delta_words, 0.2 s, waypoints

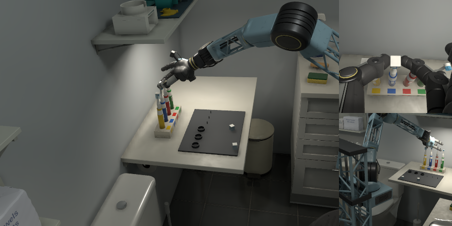R -117 714 1431, -81 53 24, 27 -3 96, 15, tips 0 -20 175, 30 96 176, 0 18 178, -30 94 176. Base. Camera 1800, -6 52 85, 99 12 0

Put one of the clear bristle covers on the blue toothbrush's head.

R left 4 down 1 away 1 tipnear 2 tipright 8 close 14t500505498i500500500m500492497r500500500 B500500500
